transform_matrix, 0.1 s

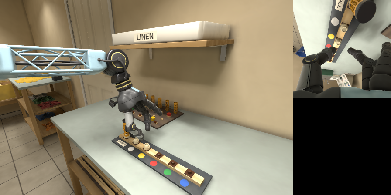R 601 -29 100, 23 -26 -94, 83 55 5, 36, tips 0 -31 176, 30 119 162, 0 28 179, -30 118 162. Camera 358 -481 416, 48 81 -33, 85 -52 -5
matrix: -0.505 0.833 0.226 0.601 0.793 0.552 -0.260 -0.029 -0.341 0.048 -0.939 0.100; gripper: 0.036; thumb: 0.000 -0.031 0.176; index: 0.030 0.119 0.162; middle: 0.000 0.028 0.179; ring: -0.030 0.118 0.162

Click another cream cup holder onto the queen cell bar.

matrix: -0.607 0.752 0.258 0.608 0.718 0.657 -0.228 0.017 -0.341 0.047 -0.939 0.130; gripper: 0.044; thumb: 0.000 -0.035 0.176; index: 0.030 0.123 0.158; middle: 0.000 0.032 0.178; ring: -0.030 0.124 0.158
